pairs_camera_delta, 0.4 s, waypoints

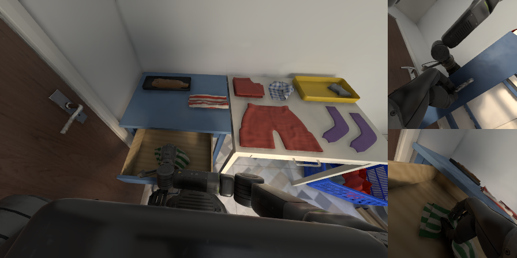R -145 140 715, -6 28 96, -10 -96 27, 27, tips 15 25 124, 21 67 125, 4 68 125, -13 66 122, -27 67 110. L -136 304 619, 7 -50 86, -4 86 50, 0, tips 15 -41 124, 20 -52 125, 4 -50 125, -13 -52 123, -28 -54 108. Base. Head 5 55. Camera 1374, 0 -54 -84

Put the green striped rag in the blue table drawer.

R: position x=+0 y=-5 z=-12 grip=-1 thumb thumb_x=+0 thumb_y=+1 thumb_z=+0 index index_x=+0 index_y=+0 index_z=+0 middle middle_x=+0 middle_y=+0 middle_z=+0 ring ring_x=+0 ring_y=+2 ring_z=+0 little little_x=-1 little_y=+3 little_z=+0 | L: position x=-1 y=+3 z=-4 rotation rx=-0.1 ry=+0.6 rz=-0.5 thumb thumb_x=+2 thumb_y=-27 thumb_z=-13 index index_x=-1 index_y=+15 index_z=-7 middle middle_x=+0 middle_y=+3 middle_z=-2 ring ring_x=+1 ring_y=+8 ring_z=-3 little little_x=+1 little_y=+5 little_z=-2 | base forward=+0 left=+0 turn_left=+0.0
